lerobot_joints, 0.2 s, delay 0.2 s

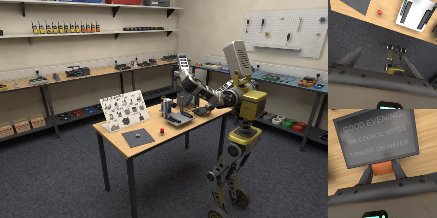R joints 91 46 -123 111 -123 57 85, 447 -212 35, 32 -4 -95, -11 -99 0, 50. L joints 154 57 -120 101 -54 109 -139, 350 300 437, 0 0 -100, 0 -100 0, 110. Torso joints 432. Base. Camera -604 1363 874, 67 -63 -39, -68 -73 -1
{"right_j1.pos": 91.1, "right_j2.pos": 46.3, "right_j3.pos": -122.6, "right_j4.pos": 111.0, "right_j5.pos": -123.5, "right_j6.pos": 57.0, "right_j7.pos": 85.5, "right_grip.pos": 45, "left_j1.pos": 154.0, "left_j2.pos": 57.2, "left_j3.pos": -120.4, "left_j4.pos": 100.8, "left_j5.pos": -53.7, "left_j6.pos": 109.3, "left_j7.pos": -139.2, "left_grip.pos": 100, "t1.pos": 432.3, "forward.pos": 0.0, "left.pos": 0.0, "turn_left.pos": 0.0}

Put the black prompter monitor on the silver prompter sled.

{"right_j1.pos": 97.2, "right_j2.pos": 44.9, "right_j3.pos": -117.8, "right_j4.pos": 118.5, "right_j5.pos": -117.6, "right_j6.pos": 67.4, "right_j7.pos": 92.6, "right_grip.pos": 36, "left_j1.pos": 154.0, "left_j2.pos": 57.3, "left_j3.pos": -120.5, "left_j4.pos": 101.0, "left_j5.pos": -53.7, "left_j6.pos": 109.2, "left_j7.pos": -139.2, "left_grip.pos": 100, "t1.pos": 433.0, "forward.pos": 0.0, "left.pos": 0.0, "turn_left.pos": 0.0}
